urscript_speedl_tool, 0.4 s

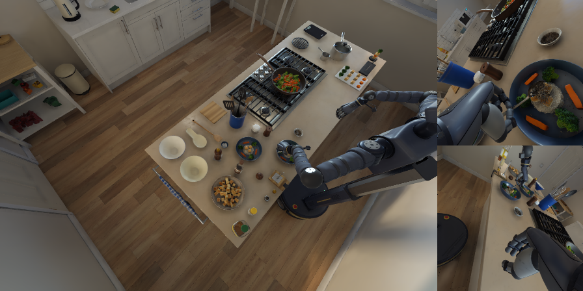R 1016 1181 820, 0 100 0, -94 0 -33, 16, tips 15 32 124, 21 63 126, 4 63 126, -13 63 121, -28 65 109. L 508 1227 528, -4 99 -13, 21 -12 -97, 0, tips 18 -40 105, 19 -51 107, 6 -45 62, -10 -43 56, -22 -42 51. Base. Camera 2210, 3 91 42, 100 -3 0

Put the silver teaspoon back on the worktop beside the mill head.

speedl(in_tool([0.000, 0.000, 0.000, 0.00, 0.00, 0.00]), a=5) # right
rq_move(212) # right
set_thumb([0.000, 0.000, 0.000]) # right
set_index([0.000, 0.000, 0.000]) # right
set_middle([0.000, 0.000, 0.000]) # right
set_ring([0.000, 0.000, 0.000]) # right
set_little([0.000, 0.000, 0.000]) # right
speedl(in_tool([-0.001, -0.005, -0.005, 0.64, -0.15, 0.05]), a=5) # left
rq_move(254) # left
set_thumb([0.000, 0.000, 0.000]) # left
set_index([0.000, 0.000, 0.000]) # left
set_middle([0.000, 0.000, 0.000]) # left
set_ring([0.000, 0.000, 0.000]) # left
set_little([0.000, 0.000, 0.000]) # left
set_base([0.000, 0.000, 0.000])
